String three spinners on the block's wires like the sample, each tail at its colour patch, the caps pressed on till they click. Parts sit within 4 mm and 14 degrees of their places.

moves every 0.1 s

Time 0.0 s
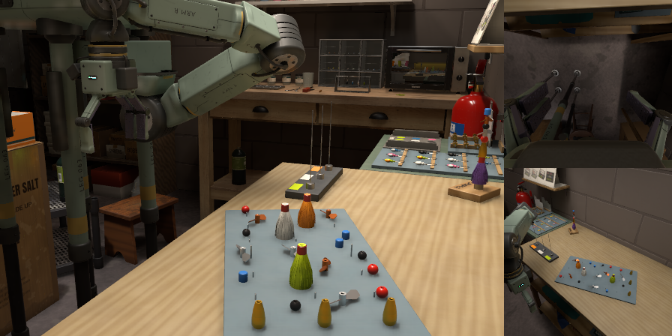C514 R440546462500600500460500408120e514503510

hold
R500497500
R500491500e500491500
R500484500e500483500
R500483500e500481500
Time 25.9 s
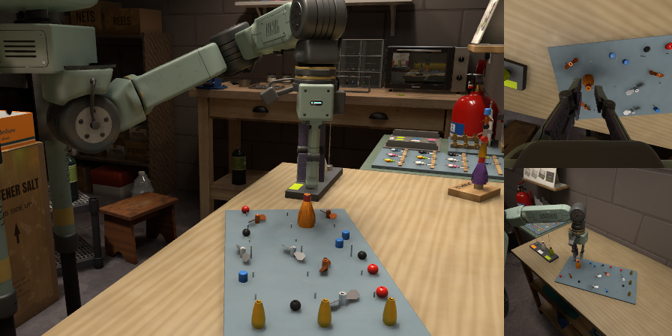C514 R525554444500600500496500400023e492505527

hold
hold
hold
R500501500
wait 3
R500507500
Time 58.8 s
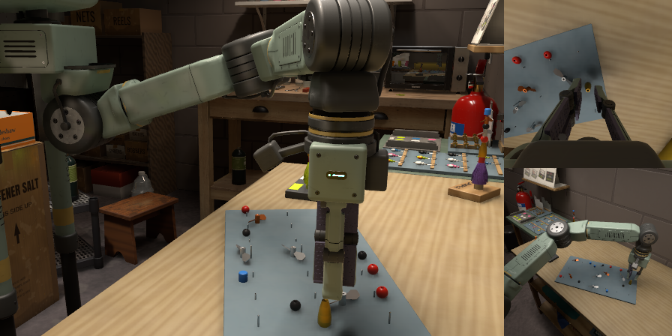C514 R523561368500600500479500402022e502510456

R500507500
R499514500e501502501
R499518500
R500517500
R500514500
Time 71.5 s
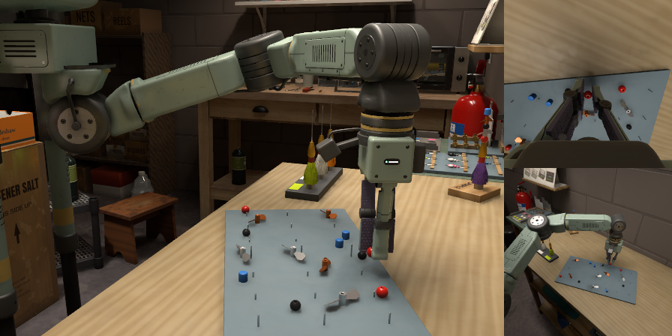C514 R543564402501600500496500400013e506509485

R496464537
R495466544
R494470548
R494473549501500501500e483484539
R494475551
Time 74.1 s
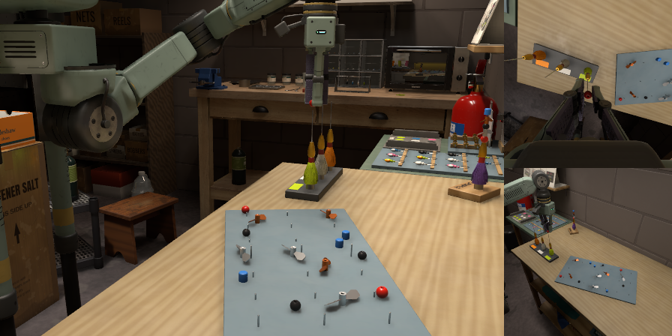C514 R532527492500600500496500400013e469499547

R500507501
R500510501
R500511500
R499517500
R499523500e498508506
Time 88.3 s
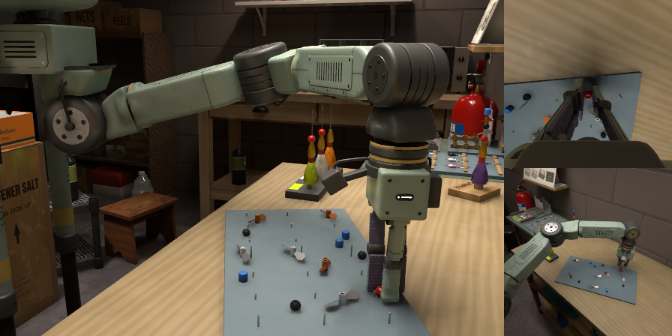C514 R542571384500600500495500400013e506515467

R501491502
R501481506
R501470519
R501467532e497478528
R501468544
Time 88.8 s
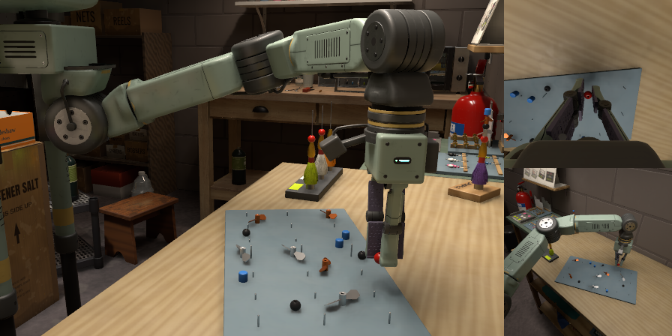C514 R542562389501600500495500400013e505509474

R501473549
R502476551
R502477554
R502480554
R502482554
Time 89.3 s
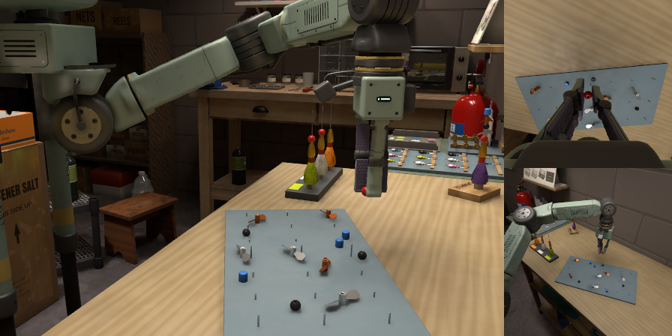C514 R543548418501600499495499400013e501501497

R502483554
R502483555
R502483556
R502485555e481493535
R502486555
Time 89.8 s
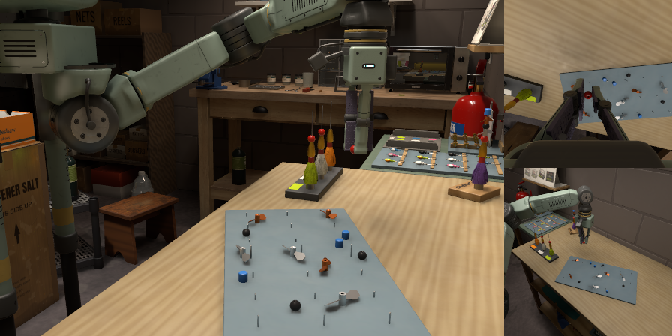C514 R544539446501600499495499400013e493498518

R502486556
R502486556
R503487557
R502488556
R502489556
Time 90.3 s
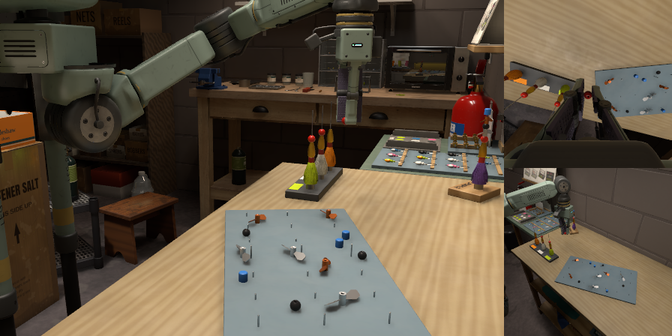C514 R545532475500600499495499400013e482498535

R502490555
R503490555e481499518
R502490556e480498517
R502491558
R502493556
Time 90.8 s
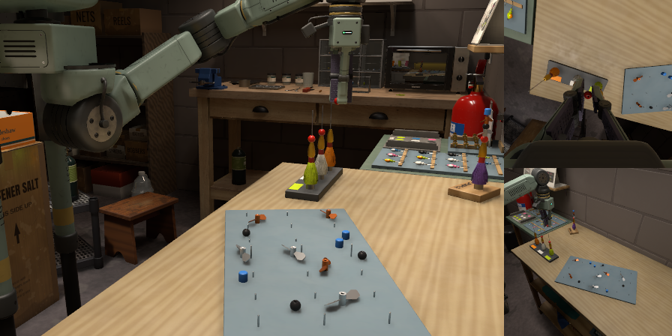C514 R546527504500600499495499400013e472498545

R502495555
R502497550
R502500541
R501504529
R500506515
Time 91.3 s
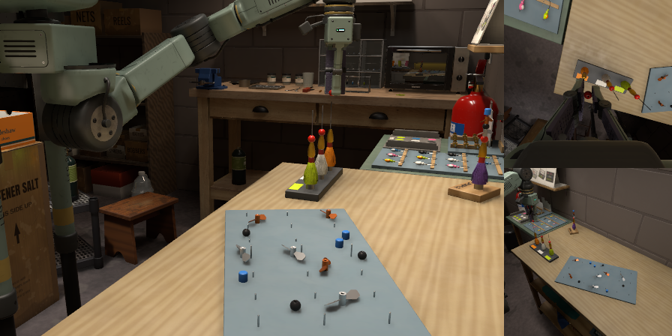C514 R547526528500600499495499400013e467501550

R500505506
hold
hold
R500500500
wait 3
R501503500
R501507500
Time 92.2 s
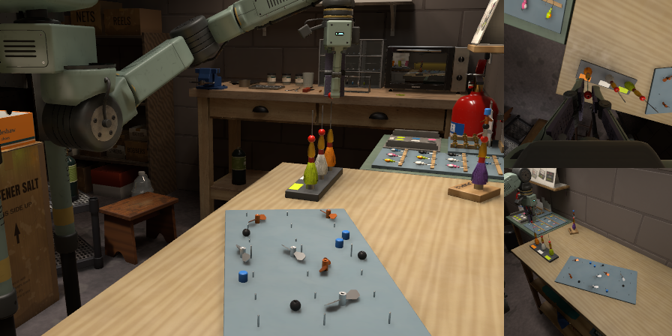C514 R547528529500600500495500400013e466502551

R501510500
R500512500
R500517500
R500523500
R500527500
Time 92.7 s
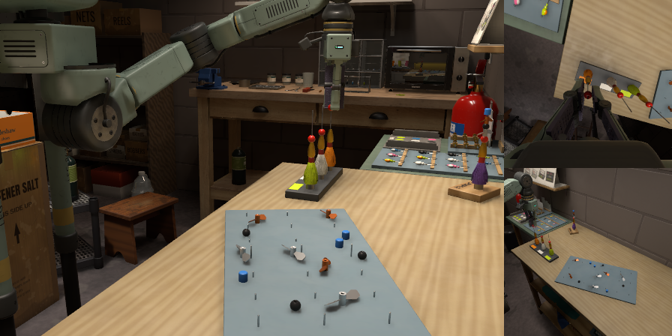C514 R547536529500600500495500400013e466505553

R500526500
R500520500
R500514500500500500510
R500506500500500500509
hold
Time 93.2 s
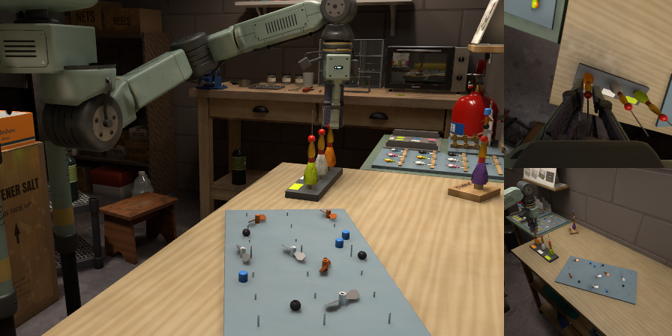C514 R547545529500600500496500400017e465510556

R500500500
hold
hold
R500489500
R500478500
R500465499
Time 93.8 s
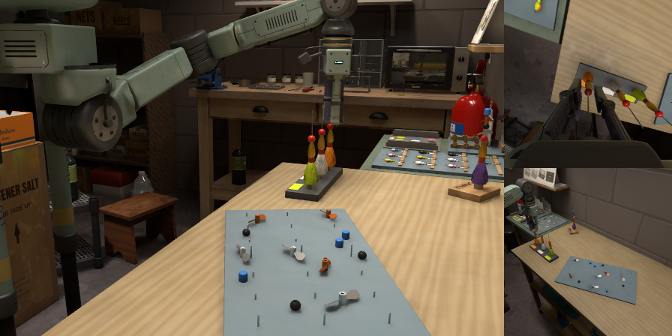C514 R547541530500600500495500400022e465508554

R500460498
R499464492500499500500
R498476482500498500500
R496488465500495500500e504487490
R494495452501494500500
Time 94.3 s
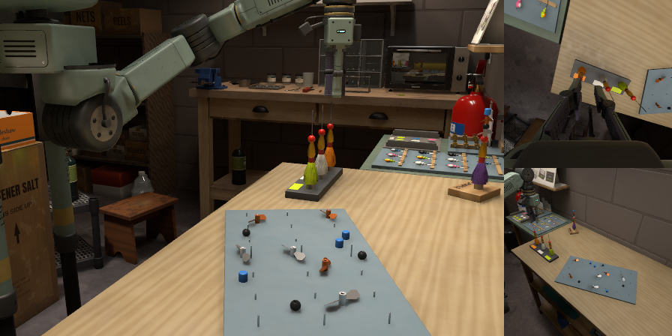C514 R546526522500600500499500400022e467500549

R493499444500492500500
R493501443500491500500
R493503442500491501500
R493504443499491500500
R493505442499491500500e513490481
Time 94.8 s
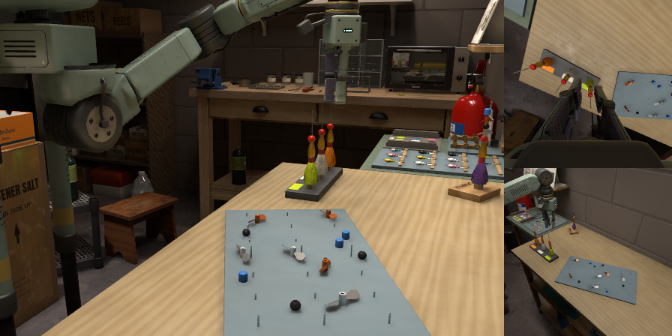C514 R543527492500600501514501401022e473496541

R492505443499491500500
R492506443499491500500e521498477
R493507442499491500500e525506476
R494509444499491500500e524504474
R493509443500491500500e525505471
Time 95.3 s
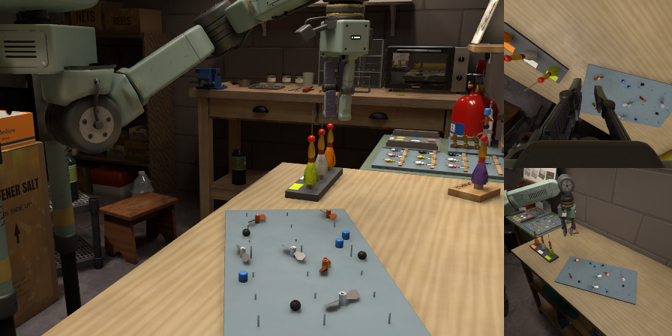C514 R539530462500600500530500405022e484494529

R492509444500491500500e526508468
R493510443499491500500
R494511444499491500500
R493511444499491500500
R493513444500491500500e518507460
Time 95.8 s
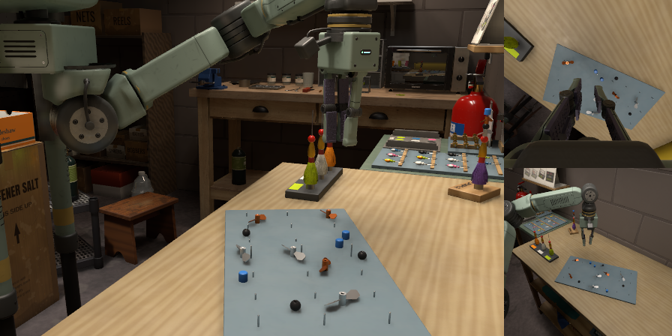C514 R535535433500600500545501411022e495496511

R493515444500491499500e520514458
R493516445499491499500
R493517445499491500500
R493519446499491500500
R494522446500491499500
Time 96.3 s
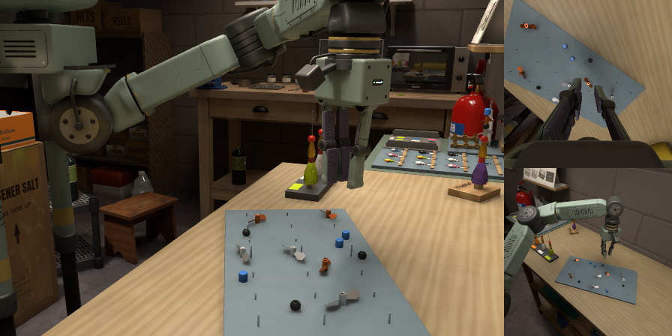C514 R532544404499600501559501420022e502501487

R495526449499491499500
R494530452499491499500
R495532463499492500500
R497531473499494500500
R499525486
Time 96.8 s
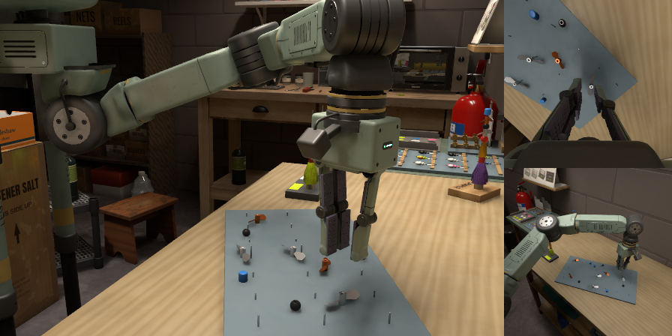C514 R529557384499600501570501429022e504508469

R500518494
R501510499
hold
hold
hold
hold
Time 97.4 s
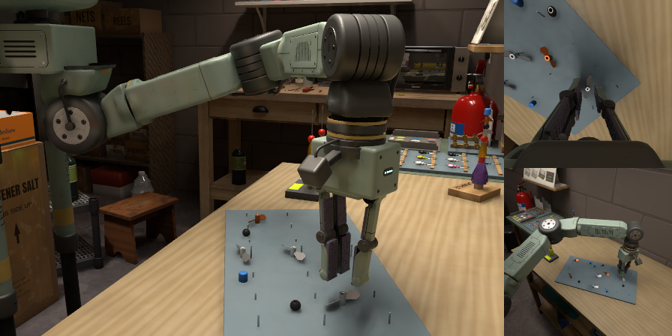C514 R529564381500600500571500429022e505510468

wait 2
R499507501
R499513501
R500515500
R501511500500500500478
R500506500
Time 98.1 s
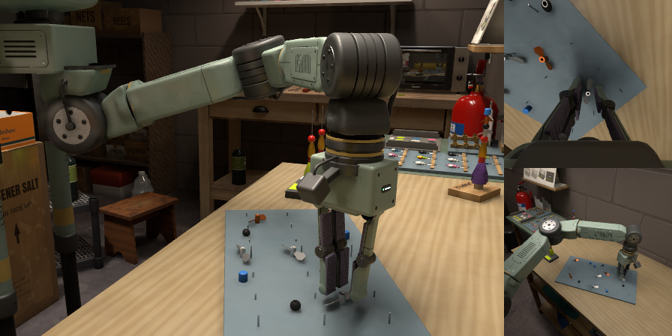C514 R529569381500600500571500429022e506512469

R500503501
R500501500
hold
hold
R500500500
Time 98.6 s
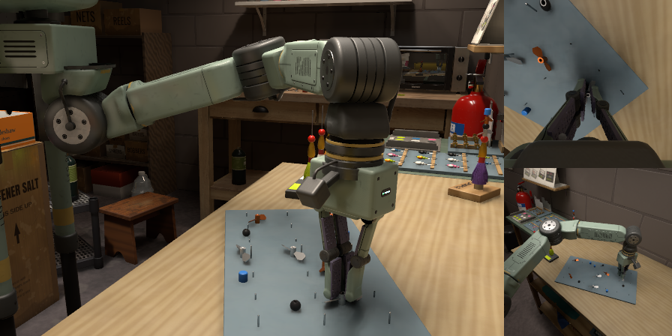C514 R529570381500600500571500429007e506513469

hold
hold
R500491503
R500481508
R501472522500501500500
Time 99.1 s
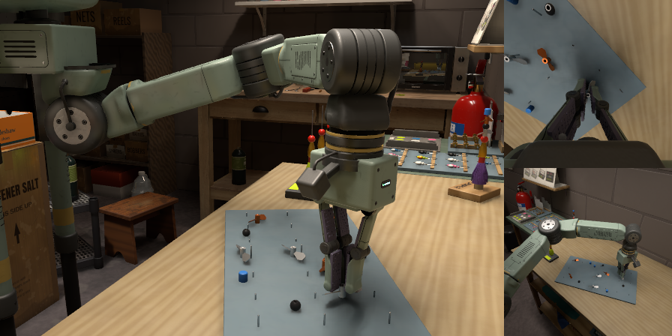C514 R529566383500600499571500429007e506511470

R501469535501504500500
R502470545500507500500
R501472550500510500500
R502475552501512501500
R502476554501513501500
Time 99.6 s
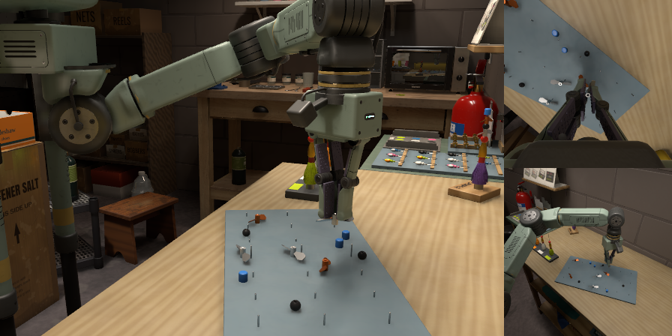C514 R530551405501600499561499420007e503504491

R502478553501513501500
R501478555501513500500
R502480553501513500500
R502481554501513501500
R502482555501514501500
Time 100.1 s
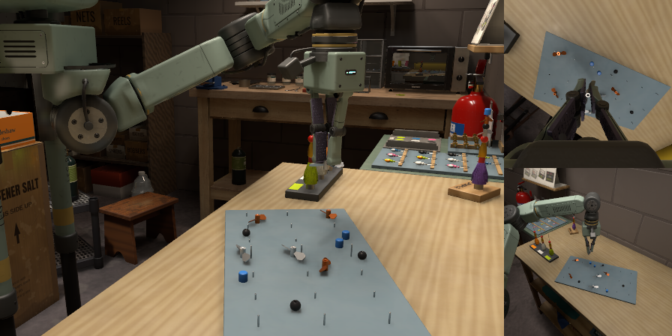C514 R530540433501600500541500409007e497502514

R502482554500514501500
R502482555500513501500e480501537
R502483556501513501500
R502484555501513500500
R502485555501513500500e475498530
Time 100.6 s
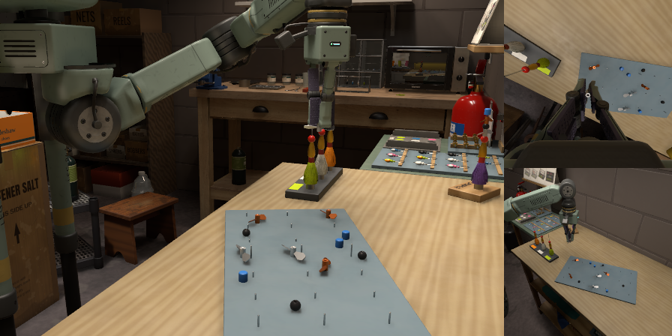C514 R531531461500600500518500402007e487503533

R502485557500513500500e471493529
R502486555500513500500e473496526
R502490549500511500500e477499522
R502494541501508500500e477493516
R501498528e482492510
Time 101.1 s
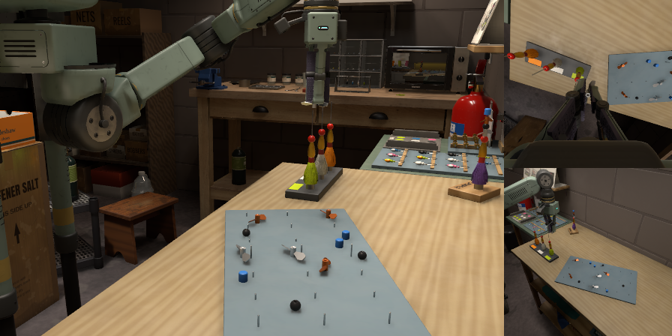C514 R532525488500600499497499400007e473501546

R500501517501502500500
R500502508
hold
hold
hold
R500501500
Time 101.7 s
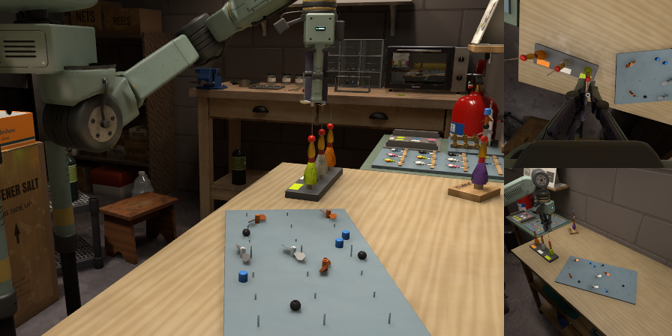C514 R532526492500600500496500400007e470501547

hold
hold
hold
R500503500
R500506499
R500508500
